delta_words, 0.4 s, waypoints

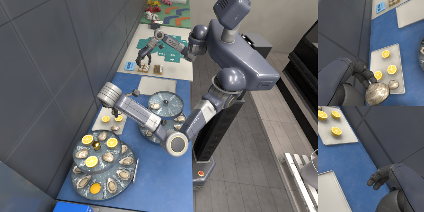R -64 723 1101, 0 100 0, -90 0 -43, 59, tips 15 10 124, 24 83 125, 6 83 125, -10 40 66, -21 39 60. L -171 630 541, 0 100 -4, 33 -4 -94, 36, tips 15 -22 124, 24 -73 126, 6 -72 125, -10 -43 56, -22 -42 51. Base. Camera 910, 5 73 68, 100 -6 0

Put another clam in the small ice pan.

R right 0 tipaway 0i500500500m500500500r500500500l500500500 L right 139 up 4 away 49 tipaway 1 cw 18 close 14t501490498i499505499m500504498r500501500l501501501 B500500500
